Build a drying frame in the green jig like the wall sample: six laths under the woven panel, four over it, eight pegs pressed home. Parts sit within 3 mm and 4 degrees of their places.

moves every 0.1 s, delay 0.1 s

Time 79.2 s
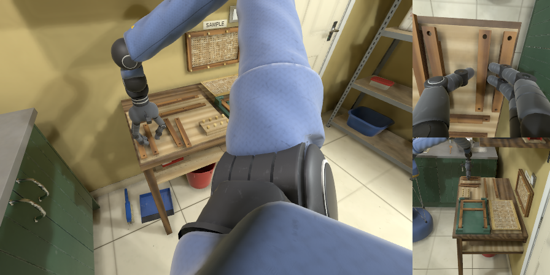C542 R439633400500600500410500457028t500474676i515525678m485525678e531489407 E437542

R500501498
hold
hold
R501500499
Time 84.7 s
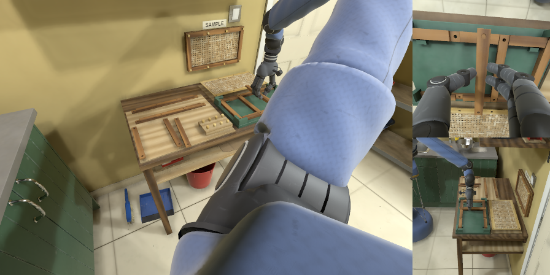C542 R579619473499600500410499457019t500479676i515520677m485520677e595476374 E437542

R527507514
R517508508
R508506502
R502502500
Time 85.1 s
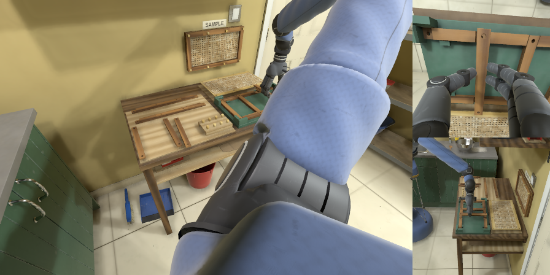C542 R592623480499600500410499457019t500479676i515520677m485520677e595482378 E437542

hold
hold
hold
hold
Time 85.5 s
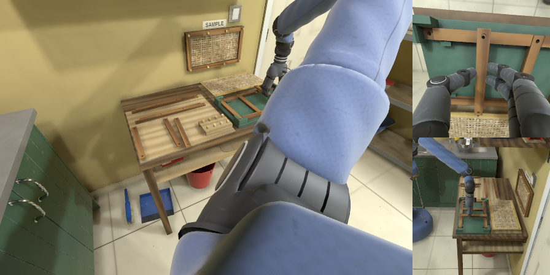C542 R592623480500600501410500457019t500479676i515520677m485520677e595482378 E437542

hold
hold
R500498499
R499498500
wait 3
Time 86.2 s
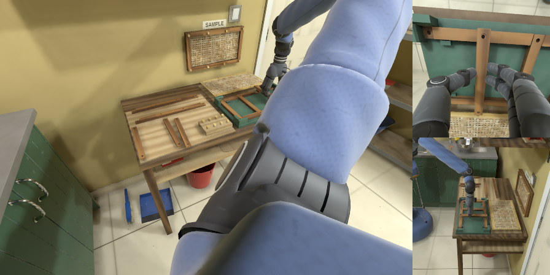C542 R592623480500600501410500457019t500479676i515520677m485520677e595482378 E437542

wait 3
R500502498
R500507498500500501500
R500510498
R501511499
R501510499
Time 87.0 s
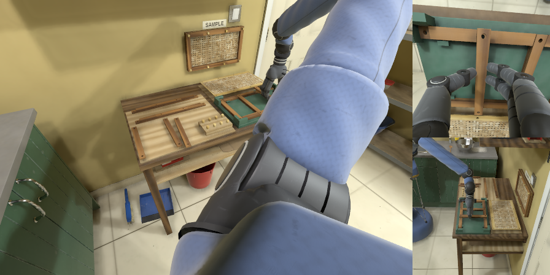C542 R592626480499600501410499457019t500479676i515520677m485520677e596484379 E437542

R500509498
R500507498
R500504499
R500501499
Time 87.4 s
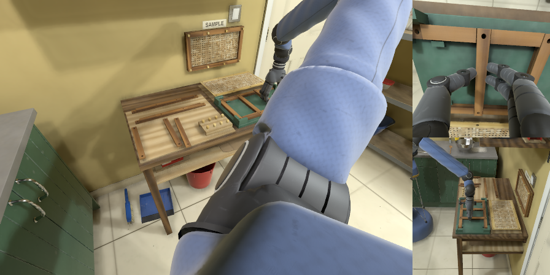C542 R592631480499600501410499457019t500479676i515520677m485520677e596487380 E437542

hold
hold
R500498499t500506498i500495498m500494498
Rt500500501i500499500m500499500
R500497499t500499500i500501500m500502500
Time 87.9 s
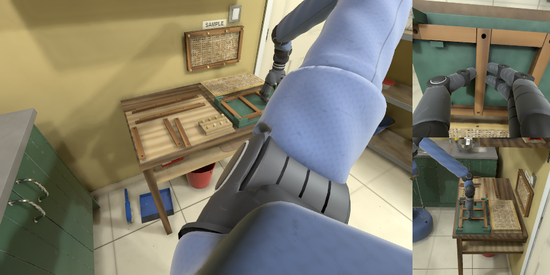C542 R592632480499600501410499457019t500478676i515520677m485520678e596487380 E437542

Rt500497500i500503500m500503500
hold
hold
R500493499m500501500
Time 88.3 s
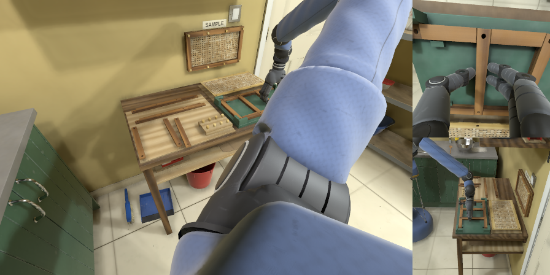C542 R592631480499600501410499457025t500476676i515523677m485523678e596487380 E437542

R498486498t500499500i500501500m500501500
R493477495m500501500
R486473491t500499500m500501500
R476476485
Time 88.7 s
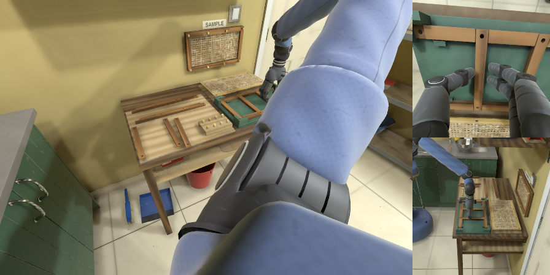C542 R590625479499600501410500457027t500474676i515524677m485524678e596481377 E437542

R466483481
R459491477
R455496475
R453498474
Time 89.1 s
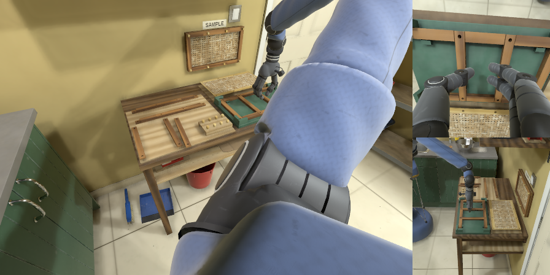C542 R574619471499600501410500457028t500474676i515524677m485524678e596476373 E437542

R454498474i500501500e496498502
R454498474
R453499474
R454499474
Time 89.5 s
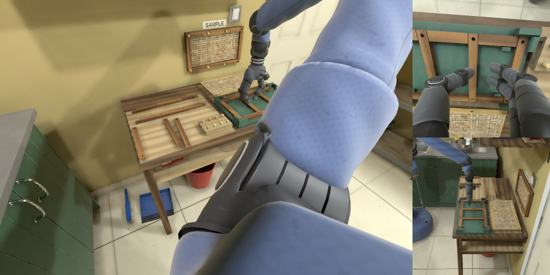C542 R554619460499600501410500457028t500474676i515525677m485525678e595474372 E437542

R454499474
R454498474
R454498474
R453499474
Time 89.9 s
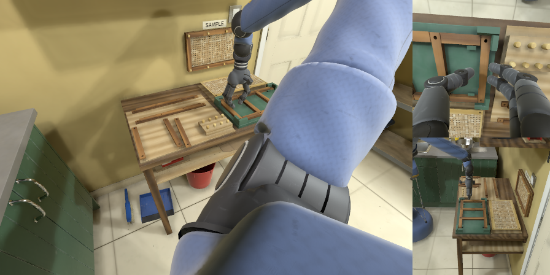C542 R534619450499600501410500457028t500474676i515525677m485525678e593474374 E437542

R453499474e488507514
R454499474500500500500
R454498474
R454498474
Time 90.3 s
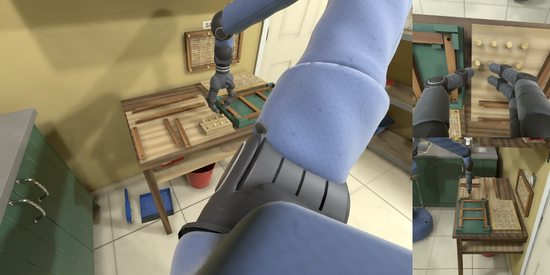C542 R516619441500600501410500457028t500474676i515525678m485525678e589476378 E437542

R455499474
R454499474
R454499474e478513521
R454498474e475511520
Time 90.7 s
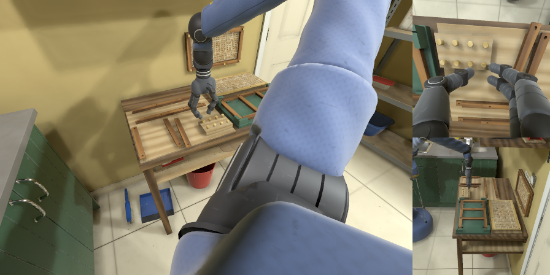C542 R495619430500600502410500457028t500474676i515525678m485525678e582480386 E437542

R453498473499501500500e472512521
R454498474e470511520
R455499475e471515521
R456499475e471513519
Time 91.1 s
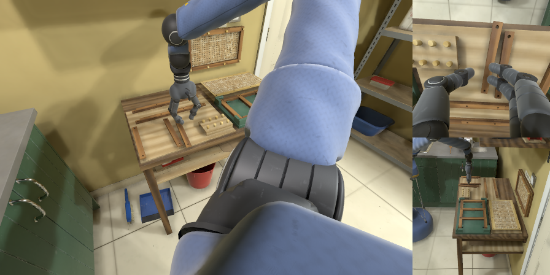C542 R475619419501600501409501458028t500474676i515525677m485525678e569483394 E437542

R460499477500500501500e467504513
R459498477e462495508
R458497476
R456498475
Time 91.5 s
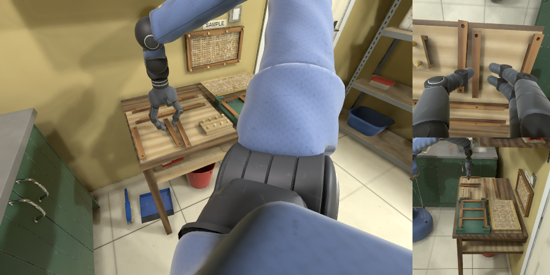C542 R454619408501600501409501458028t500474676i515525677m485525678e547482400 E437542

R455499475
R457503477e457500505
R462508479e461506507
R471513484e468508506
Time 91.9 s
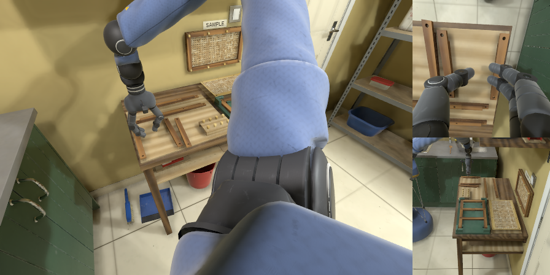C542 R435621398501600501409501458028t500474676i515525677m485525678e526480402 E437542

R482516490
R492513495
R497507498
R500502499
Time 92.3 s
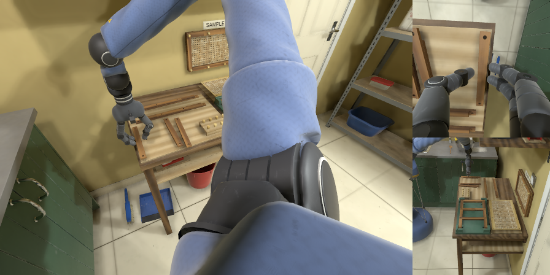C542 R428627394501600501409501458028t500474676i515525677m485525678e519481403 E437542

hold
hold
hold
hold
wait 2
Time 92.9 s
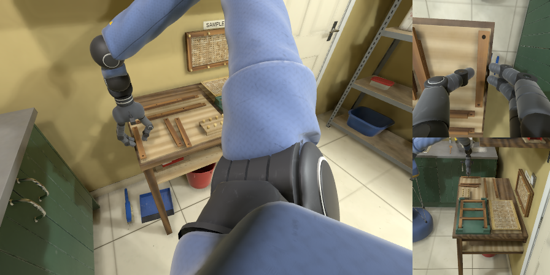C542 R427628394500600501409500458028t500474676i515525678m485525678e519482403 E437542

R501499498
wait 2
R501499499
R501505499
R500511498
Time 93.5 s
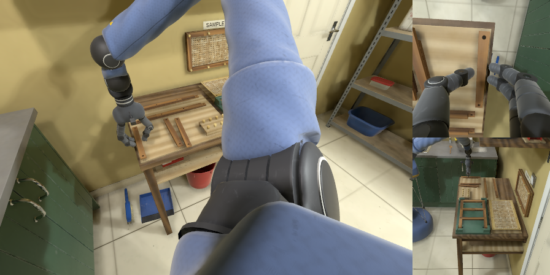C542 R428628394500600501409500458028t500474676i515525677m485525678e519483404 E437542

R500514498
R500512499
R500506499
hold
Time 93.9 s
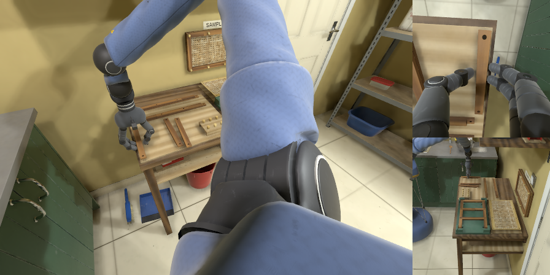C542 R428634394500600501409500458028t500474676i515525677m485525678e517485405 E437542

hold
hold
R501500499
R500501499
hold
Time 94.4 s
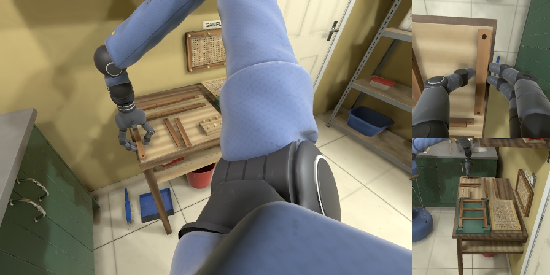C542 R428635394500600501409500458028t500474676i515525677m485525678e516485405 E437542

hold
Rt500499501i500500501
hold
Rt500503500i500497500m500496500
Rt500504500i500495500
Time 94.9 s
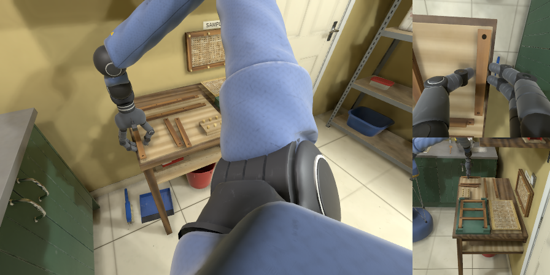C542 R427635394500600501409500458029t500474676i515525678m485525678e516485405 E437542

Rt500505500i500495500m500496500
Ri500495500m500495500
Rt500505500i500495500
Rt500503499i500498499m500499499
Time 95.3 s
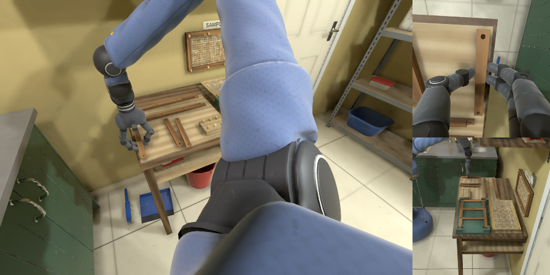C542 R427634394500600501409501458022t500476677i515520679m485520678e516485405 E437542

Rt500508497i500494498m500495498
Rt500514495i500490496m500491497
Rt500515494i500489495m500489496
Rt500514495i500488496
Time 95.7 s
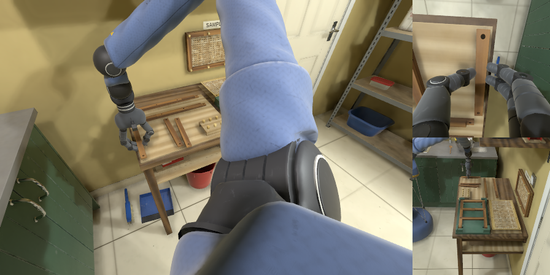C542 R427635394500600501409500458019t500478676i515520678m485520678e516485405 E437542

Rm500489496
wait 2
R501494499
R502487499
R504476500
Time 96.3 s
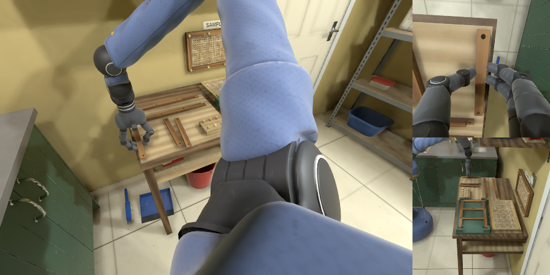C542 R428633394500600501409500458019t500478676i515519678m485520678e518484404 E437542

R507468502
R516469506
R527475512
R536484518
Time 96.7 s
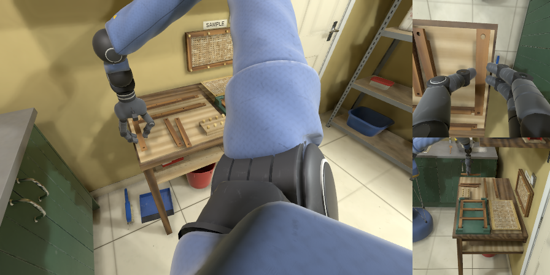C542 R431623396499600501409500458019t500478676i515519678m485520678e526481403 E437542

R542492521
R544496522
R544498522
R542499521
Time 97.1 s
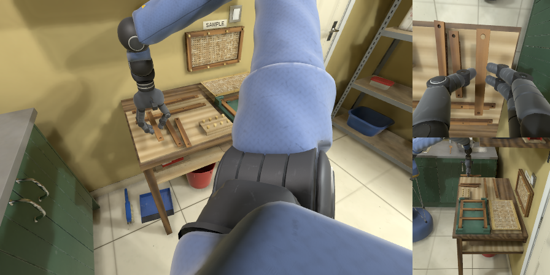C542 R448619405499600500409499458019t500478676i515519678m485520678e548485402 E437542

R540499520e533501491
R541499520e524479481
R543497521501499499500e525481480
R545497522e531494484
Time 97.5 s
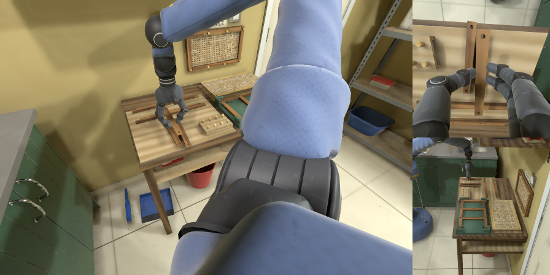C542 R469619415499600500409499457019t500478676i515519678m485520678e568484395 E437542

R547498524e531498485
R547499524e527496484
R547499524e523494484
R546498523
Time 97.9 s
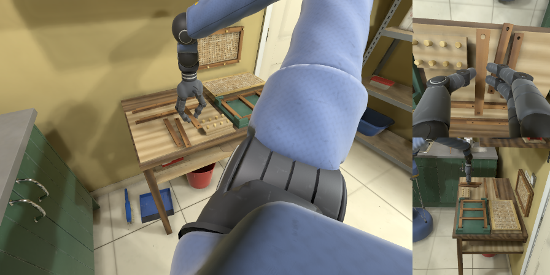C542 R486619424499600500410499457019t500478676i515519678m485520678e578482389 E437542

R546497523
R546498523
R546498523
R547498523
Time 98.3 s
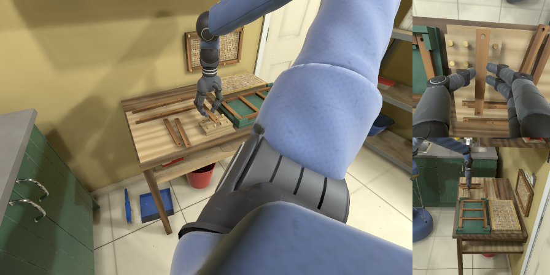C542 R509619436499600500410499457019t500478676i515519678m485520678e589478380 E437542

R546498523
R546498523
R546498523
R546498523
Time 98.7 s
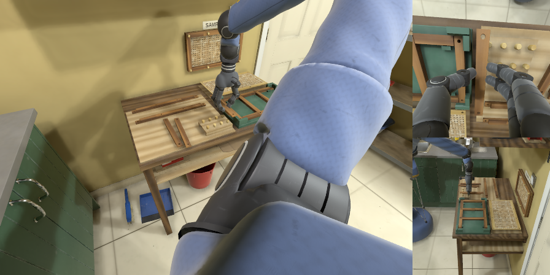C542 R527619445499600500410499457019t500478676i515519678m485520678e593476375 E437542

R546498523e501498497
R546498523501499499500
R546498523
R546498523
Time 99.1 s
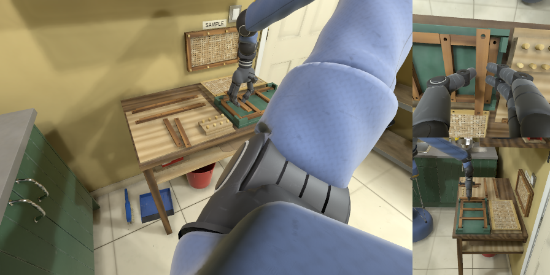C542 R549619457499600500410500456019t500478676i515519678m485520678e595474372 E437542

R546498523
R546497524
R546497523
R546498523
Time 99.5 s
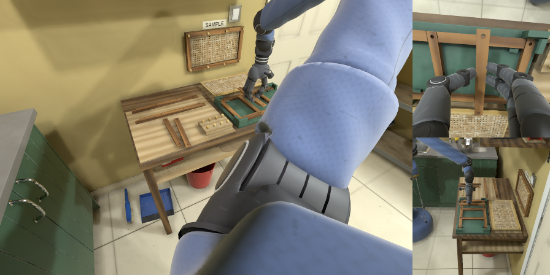C542 R569618468499600500410500456019t500478676i515519678m485520678e596475372 E437542

R546499523
R546499523
R546498523
R546497523
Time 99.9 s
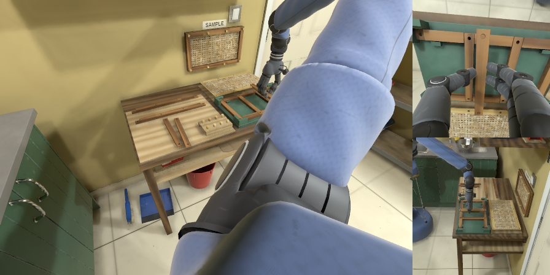C542 R587619477499600500410500456019t500478676i515519678m485520678e595478375 E437542

R546498523
R544500523
R542501521
R536504517
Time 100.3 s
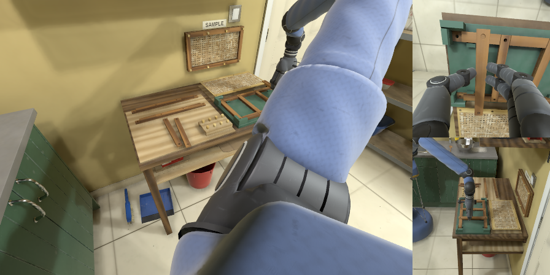C542 R610619488499600500410499456019t500478676i515519678m485520678e594487382 E437542

R525507512
R515508507
R507505503t500512496i500488495m500488496
R502502500
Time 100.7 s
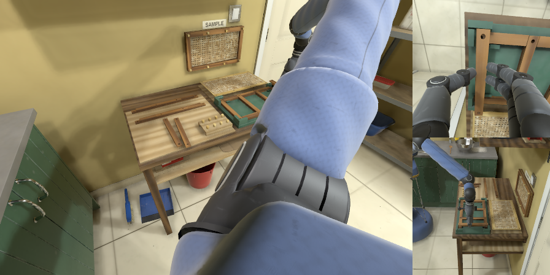C542 R619622493499600500410500456019t500478676i515519678m485520678e593492385 E437542

hold
hold
hold
hold
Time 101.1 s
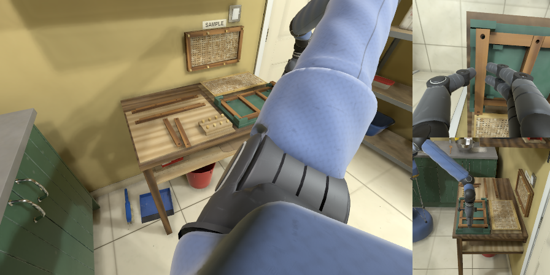C542 R620623494500600501410500456019t500478676i515519677m485519678e594493386 E437542

R500498499
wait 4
R499498499
R498498499
hold
hold
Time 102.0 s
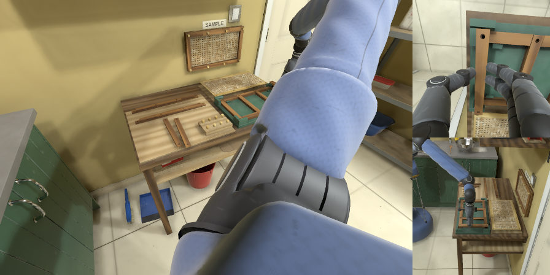C542 R619623494500600501410500456019t500478676i515519677m485519678e593493386 E437542

hold
hold
hold
R500498499
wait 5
R500503497501501499500
R500507496503502498500
R499510497
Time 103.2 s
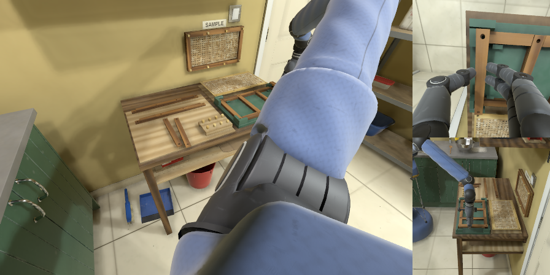C542 R620625493501600503410502457019t500478676i515519677m485519678e595493385 E437542

R499510499
R499511499
R500510499
R500508499
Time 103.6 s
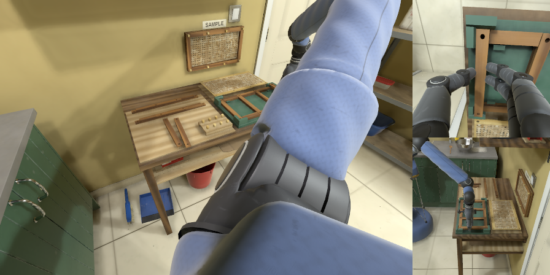C542 R619630493502600503409503458019t500478676i515519678m485519677e596495385 E437542

R500505499
R500503499t500514495i500490497
hold
hold
hold
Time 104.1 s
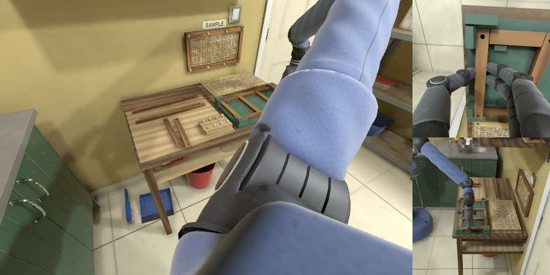C542 R620631494502600504409503458018t500478676i515519677m485519677e596496386 E437542

R500502498
hold
hold
R500498499499500499500
R500499498
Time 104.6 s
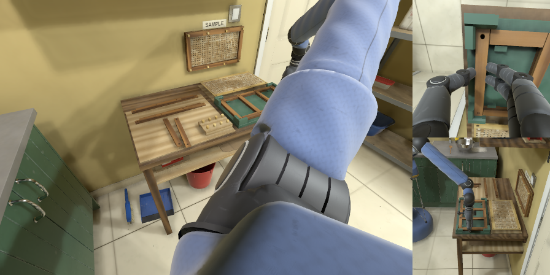C542 R620632493502600503409503458019t500478676i515519677m485519678e595497386 E437542

R499500499498500499500
R500502499497500499500
R500503500497500498500
R500504499497500498500
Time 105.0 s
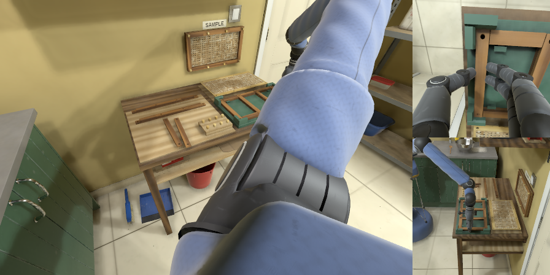C542 R620632493503600499410503457019t500478676i515519678m485519677e592498390 E437542

R500504499
hold
R500504499499501499500
hold
